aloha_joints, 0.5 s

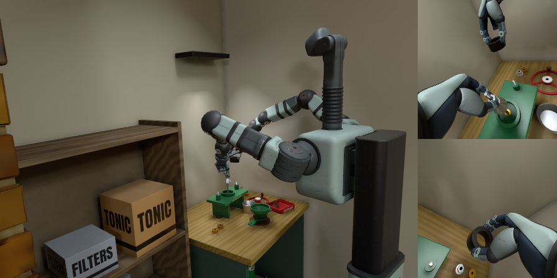R joints 126 15 27 76 15 -15 -9, 668 -133 242, -1 27 -96, 100 1 -1, 45, tips 13 12 104, 21 69 106, 6 70 105, -8 37 47. L joints 115 17 53 89 29 0 -24, 588 2 192, -8 -26 -96, -96 29 0, 3, tips 15 -29 104, 14 -51 105, 6 -38 52, -8 -36 47. Torso joints 760. Base. Camera -462 957 639, 76 -62 -18, -64 -77 -5
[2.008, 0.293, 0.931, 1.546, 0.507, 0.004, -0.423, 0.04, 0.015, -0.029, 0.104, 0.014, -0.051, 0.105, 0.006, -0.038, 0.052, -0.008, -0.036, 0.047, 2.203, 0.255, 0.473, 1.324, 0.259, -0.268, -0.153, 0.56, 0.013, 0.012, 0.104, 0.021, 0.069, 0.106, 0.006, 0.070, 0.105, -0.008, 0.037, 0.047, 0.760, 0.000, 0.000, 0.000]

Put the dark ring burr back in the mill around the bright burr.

[1.887, 0.267, 0.877, 1.506, 0.413, 0.086, -0.464, 0.00, 0.017, -0.053, 0.093, 0.018, -0.028, 0.094, 0.006, -0.038, 0.052, -0.008, -0.037, 0.047, 2.204, 0.256, 0.473, 1.324, 0.259, -0.269, -0.153, 0.37, 0.016, 0.034, 0.100, 0.019, 0.054, 0.104, 0.005, 0.063, 0.104, -0.008, 0.036, 0.047, 0.760, 0.000, 0.000, 0.000]
